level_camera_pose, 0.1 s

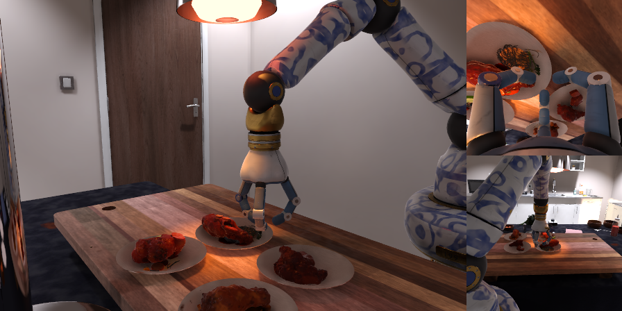R 60 252 647, 2 100 -1, 71 -2 -71, 29, tips 0 -23 132, 20 11 133, -19 11 132. Camera 377, 0 18 98, 100 0 0
R515563412502600499571498429029t500500500i500500500m500500500

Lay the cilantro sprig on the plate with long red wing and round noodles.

R519554411502600499571498429036t500494501i505503500m495503501
